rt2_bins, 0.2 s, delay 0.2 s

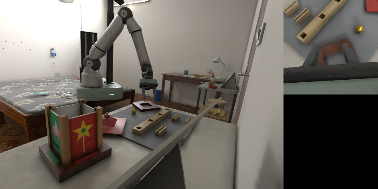R 380 288 85, 68 -20 -71, -28 -96 1, 56. Base. Camera 1138 -149 320, -87 44 -25, 43 90 7

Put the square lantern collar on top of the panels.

0 118 141 122 129 122 147 125 128 128 128
